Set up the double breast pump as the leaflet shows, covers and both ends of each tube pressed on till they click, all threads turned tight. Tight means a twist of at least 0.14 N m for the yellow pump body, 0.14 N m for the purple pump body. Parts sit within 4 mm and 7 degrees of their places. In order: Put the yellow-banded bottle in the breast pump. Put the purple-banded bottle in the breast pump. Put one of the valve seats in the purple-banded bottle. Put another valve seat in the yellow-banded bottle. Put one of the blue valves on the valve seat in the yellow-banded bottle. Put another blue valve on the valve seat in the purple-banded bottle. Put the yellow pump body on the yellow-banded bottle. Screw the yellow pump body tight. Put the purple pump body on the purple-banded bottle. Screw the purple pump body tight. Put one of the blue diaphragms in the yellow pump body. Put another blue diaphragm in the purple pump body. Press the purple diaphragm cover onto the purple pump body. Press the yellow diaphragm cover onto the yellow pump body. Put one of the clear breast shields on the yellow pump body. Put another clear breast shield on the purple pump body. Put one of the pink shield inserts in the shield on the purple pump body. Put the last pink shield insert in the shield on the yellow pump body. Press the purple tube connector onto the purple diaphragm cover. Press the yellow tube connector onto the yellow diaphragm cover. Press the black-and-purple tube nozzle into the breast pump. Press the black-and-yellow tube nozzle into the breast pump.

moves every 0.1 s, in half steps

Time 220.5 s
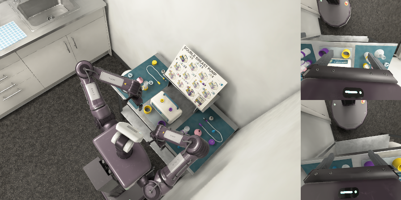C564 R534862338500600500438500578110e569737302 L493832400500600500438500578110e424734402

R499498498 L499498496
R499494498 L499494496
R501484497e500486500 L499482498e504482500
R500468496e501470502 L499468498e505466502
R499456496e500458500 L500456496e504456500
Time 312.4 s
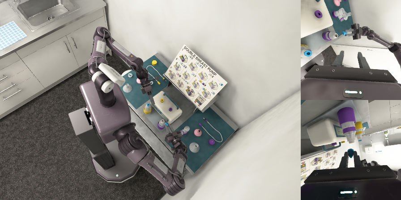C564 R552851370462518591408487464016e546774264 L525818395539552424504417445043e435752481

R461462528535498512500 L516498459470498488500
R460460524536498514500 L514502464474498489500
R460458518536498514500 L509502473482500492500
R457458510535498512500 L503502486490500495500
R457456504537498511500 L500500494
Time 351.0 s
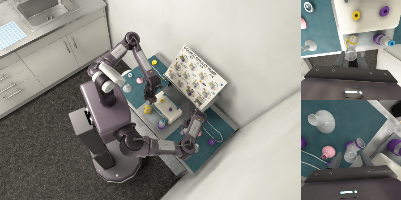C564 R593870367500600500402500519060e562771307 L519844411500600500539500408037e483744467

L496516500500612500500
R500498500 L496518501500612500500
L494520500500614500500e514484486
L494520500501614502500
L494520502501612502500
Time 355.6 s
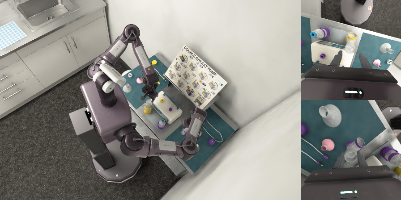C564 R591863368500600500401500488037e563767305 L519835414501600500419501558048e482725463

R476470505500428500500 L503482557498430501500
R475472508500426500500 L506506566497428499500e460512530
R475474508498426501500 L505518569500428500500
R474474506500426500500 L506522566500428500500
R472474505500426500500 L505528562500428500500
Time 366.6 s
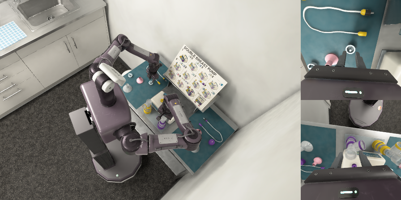C564 R546844379501600499414501550050e565748314 L525875477500600499562500422028e465761476

R497498497500390500500
R497498497500388500500
R497500497500390500500e498476507
R499500496500390500500
R499498496500390500500
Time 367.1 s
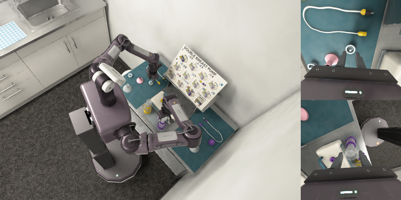C564 R546844379501600500414501449050e564741316 L525875477500600499562500422028e465761476

R499498496501390502500e495472510
R499498496501390502500
R499500496502390499500
R499500496502390499500e493476516
R499498496500388500500
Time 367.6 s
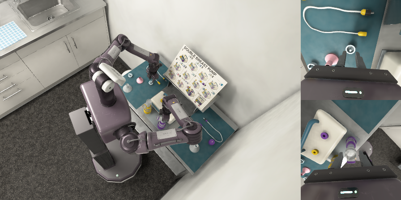C564 R546844379500600501502501400050e563733319 L525875477500600499562500422028e465760476

R499498496500388500500
R499500496500390500500e488472520
R499498498500390500500
R499498498500390500500e495488510
R500498496501390502500
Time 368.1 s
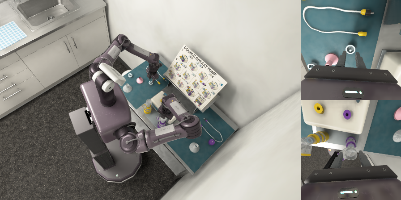C564 R546843379499600499589500454050e561727323 L525875477500600499562500422028e465760476

R500500496501390502500e500504504
R501500497502390499500
R499500496500388500500e501504502
R499498496500388500500
R499498498500390500500e500502504
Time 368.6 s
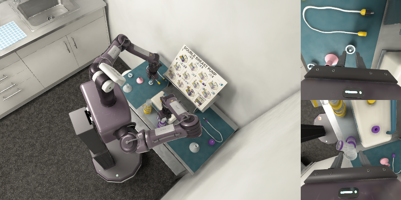C564 R546844379499600499583501555050e560726324 L525875477500600499562500422028e465761476

R499498498500390500500e503506501
R499500498500396500500e503506501
R499500498500426500500
R499500496500460500500
R499498496500482500500
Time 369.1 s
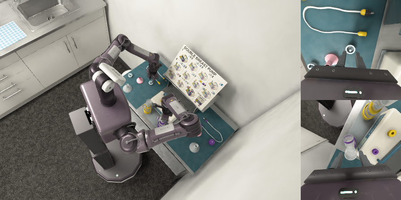C564 R546844379500600499520501598050e560725324 L525875477500600499562500422028e465761476

R499498496500494500478
hold
hold
hold
hold
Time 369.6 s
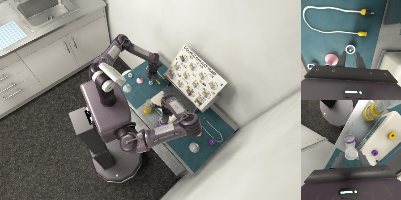C564 R546844379500600499517501598046e560725325 L525875477500600499562500422028e465761476

hold
hold
hold
R499502498 L497518499502500499500
R499504498500506500500 L497536499
R499506496500530500500 L497538499
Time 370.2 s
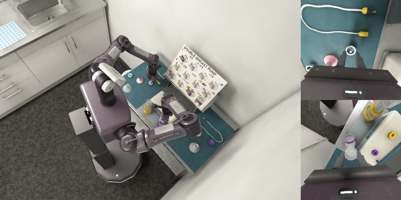C564 R546844379500600498519502598037e560725325 L525879477500600500562500422028e466763475

R499506496502558499500 L499528498
R499506496502586499500 L499514498
R499506496502606499500
R499506496502614499500
R499506496502616499500
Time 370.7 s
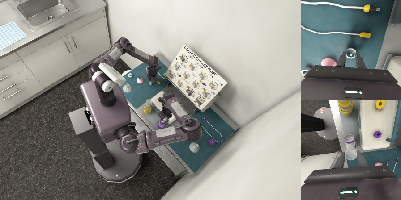C564 R546844379499600498579501562037e563733320 L525884477500600500562500422028e468765473

R499506496502616499500e508532486
R499506496500616500500
R499506498500616500500
R499506496499616498500
R499508496501616497500e503530492
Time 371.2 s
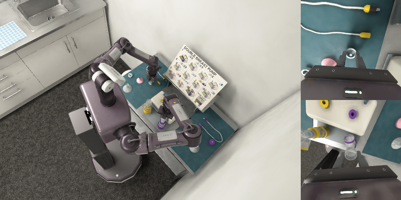C564 R546844379498600499591501458037e565741316 L525883478500600500562500422028e468765474

R499510496501616497500e502528495
R499512496500616500500
R500514496500616500500
R499516496500616500500
R499518496500616500500
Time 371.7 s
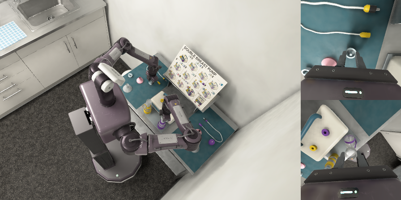C564 R546844379500600501493501400037e565748313 L525883477500600500562500422028e468765473

R499520496500616500500e500520500
R500520496500616500500e500508504
R500520496500616500500e500514500
R500522496500616500500e500510504
R500520496501618502500e500506504
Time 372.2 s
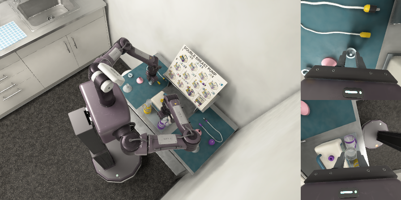C564 R546844380501600500408501460037e565750314 L525883477500600500562500422028e468765473

R500520494500618500500e500506504
R500520494500618500500e500508504
R500520494500614500500e499520503
R498520494500592500500e499528498
R498520494500566500500e499524498
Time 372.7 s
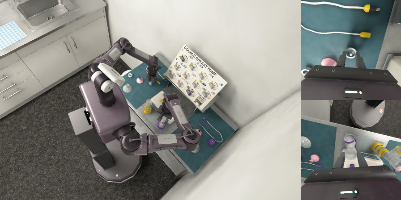C564 R546844380501600499417501556037e565751314 L525883477500600500562500422028e468765473

R500520494500536500500
hold
hold
hold
hold
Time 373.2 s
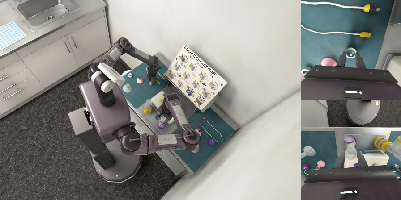C564 R546844379501600499427501568037e565752314 L525883477500600500562500422028e468765473

L502500499
hold
hold
hold
R498522494500510500500
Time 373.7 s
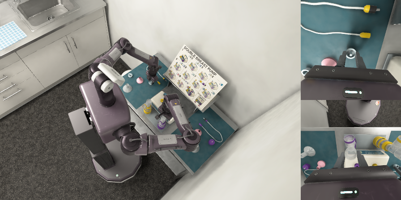C564 R546844379501600499427501569037e565752314 L525883478500600500562500422028e468766473

R498522494500520500500
R500522494500520500500
R500522494501516502500
R500522494500512500500
hold
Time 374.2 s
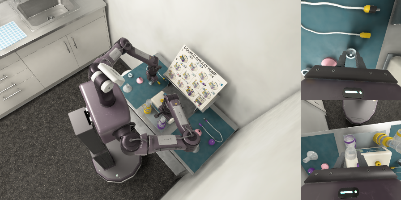C564 R546844380501600500436501577037e565753313 L525883478500600500562500422028e468766473

hold
R500516494e500502504
R500508494e501490502
R498504494e500484506
R498500494e499486509
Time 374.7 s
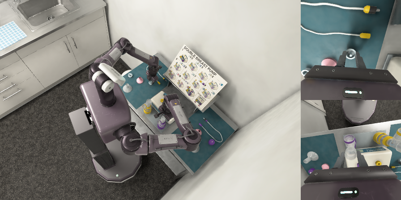C564 R547844380501600500437501578037e565750313 L525884478500600500562500422028e468766473

Re500490506
R498500494500500500500
hold
L501496497
hold
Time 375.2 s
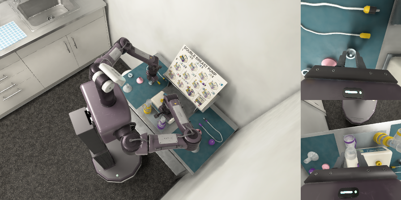C564 R546844379501600500437501578037e565749314 L525883478500600500562500422028e467766474

R499500496500500500516 L499500496500500500479
hold
hold
hold
hold
hold
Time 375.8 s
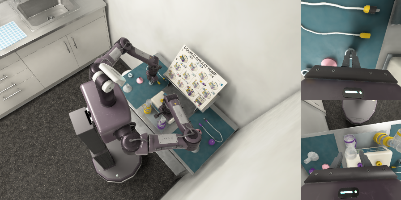C564 R546844379501600499437501578053e565749314 L525884478500600500562500422007e468766474

R499494498 L499494496
R501468497 L498468490500506500500
R507442491501500497500e498450490 L498440484500516500500e493462509
R534442472502500495500e499444464 L493426466502526499500e485452512
R560458451504500494500e498464434 L491420450502534499500
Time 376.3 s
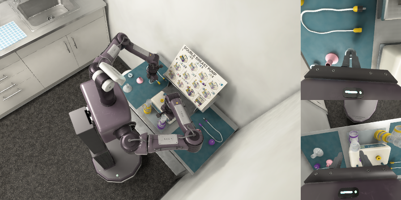C564 R550835377503600500437502578053e565740309 L525873474501600500553500415007e464758476

R577488438504500494500 L491420439500538500500
R586510434505500492500 L494422436500538500500
R586526434505500492500 L494426436501536502500
R581532438503500492500 L492428436499536503500
R579534439503500492500 L492430435498538501500
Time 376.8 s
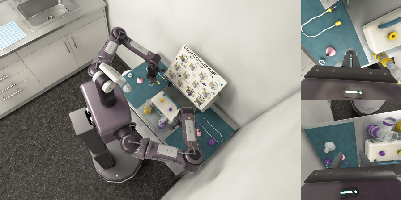C564 R575839358510599505437503578053e563742288 L523850455501600500515500401007e460748478

R580534441505500492500 L490434431500538500500e513466495
R579534439505500490500 L488438425500536500500e524466489
R576532441503500490500 L490442420500536500500
R566530449503500492500 L489450416501538502500
R551522461504500494500 L490458414501538502500e545462478
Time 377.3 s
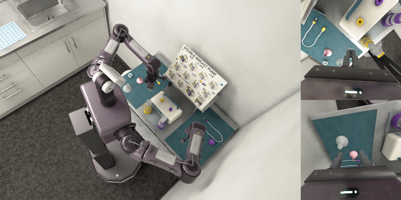C564 R596848343517598509437504578053e559746276 L521834433501600501479501402007e465739476

R527512476 L489468410498536501500e549458472
R506502493 L487474411498536501500
L486486420500534500500
L489496433500528500500
L493504460498518501500
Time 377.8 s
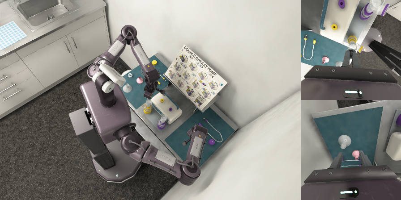C564 R598849341518598509437504578053e558747274 L519830412501600501450501413007e479733468

L498506484
hold
L496502501500500500500
R496498501
hold
hold
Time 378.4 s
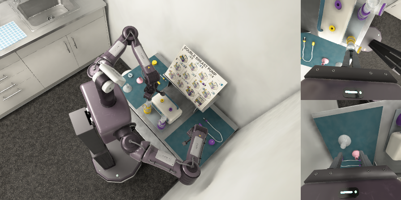C564 R598849341518598509437504578053e558747274 L519831411500600500449500414007e480733467

hold
hold
R495498504 L494500502
R496498506 L493500503
hold
L496498501
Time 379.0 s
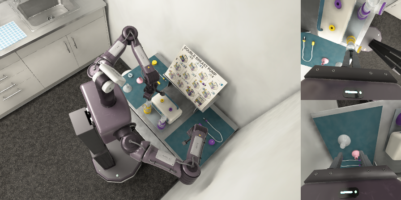C564 R598849342518598509437504578053e558747275 L518831411500600500449500414007e480734467

hold
hold
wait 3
L498514501498500501500
L500526500
L500524500498502501500
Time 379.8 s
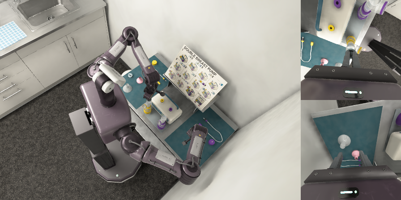C564 R598849342518598509437504578053e558747275 L518833411500600500449499414007e481735467

L498518501
L496514501
L496512500
L496514500
L498516501
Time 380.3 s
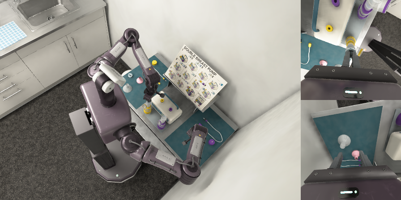C564 R598849342518598509437504578053e558747275 L519838411500600499448499414007e481738467

L498514501
L498510501
L496508501
L496506501
hold
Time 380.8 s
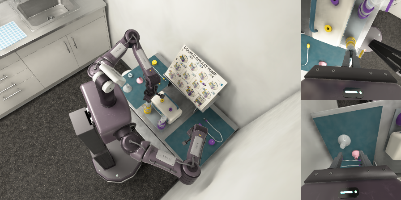C564 R598849342518598509437504578053e558747275 L519841411500600499448499414007e482740467

hold
L496500500500500500515
hold
hold
L498500501
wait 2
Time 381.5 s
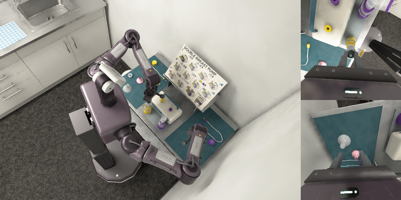C564 R598849342518598509437504578053e558747275 L519841411500600499448499414022e482740467

L496494501500498500500
L495468504500494500500
L492444512500490500506
L475454542500480500500e452472525
L461478575500470500500
